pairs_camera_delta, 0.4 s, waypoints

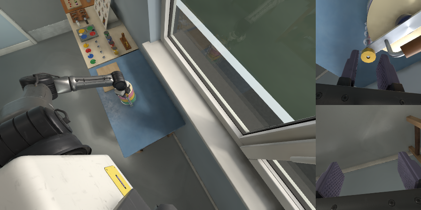R -248 717 619, 0 36 93, -32 -88 34, 94. L -222 -77 866, 0 36 93, 39 -86 33, 33. Base. Head 46 69. Camera 1002, 0 -36 -93

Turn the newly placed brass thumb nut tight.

R: position x=+0 y=+0 z=-1 rotation rx=+0.1 ry=-0.4 rz=-0.3 | L: position x=+0 y=+0 z=+0 rotation rx=-0.1 ry=-18.5 rz=-47.1 | base forward=+0 left=+0 turn_left=+0.0
